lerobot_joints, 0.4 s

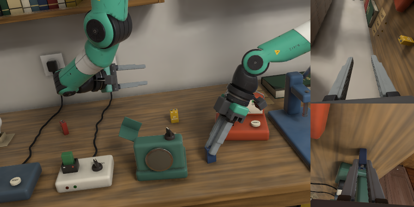R joints -76 -19 84 -160 38 142, 9 49 43, -9 50 -86, -98 -18 0, 16. L joints 54 7 50 -115 103 160, 264 199 175, 48 -85 -22, -37 3 -93, 40. Torso joints 524. Base. Camera -668 203 522, 90 -3 -44, -9 -99 -12
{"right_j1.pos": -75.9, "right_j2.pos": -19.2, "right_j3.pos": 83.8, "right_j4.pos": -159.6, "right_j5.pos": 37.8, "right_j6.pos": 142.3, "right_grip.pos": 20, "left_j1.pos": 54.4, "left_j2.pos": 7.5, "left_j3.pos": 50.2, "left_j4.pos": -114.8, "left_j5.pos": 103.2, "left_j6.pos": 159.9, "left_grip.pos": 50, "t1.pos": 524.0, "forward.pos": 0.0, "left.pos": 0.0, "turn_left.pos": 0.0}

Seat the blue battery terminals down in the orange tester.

{"right_j1.pos": -75.4, "right_j2.pos": -20.4, "right_j3.pos": 88.2, "right_j4.pos": -160.2, "right_j5.pos": 40.9, "right_j6.pos": 143.7, "right_grip.pos": 0, "left_j1.pos": 54.4, "left_j2.pos": 7.5, "left_j3.pos": 50.2, "left_j4.pos": -114.8, "left_j5.pos": 103.2, "left_j6.pos": 160.0, "left_grip.pos": 50, "t1.pos": 524.0, "forward.pos": -0.1, "left.pos": 0.0, "turn_left.pos": 0.0}
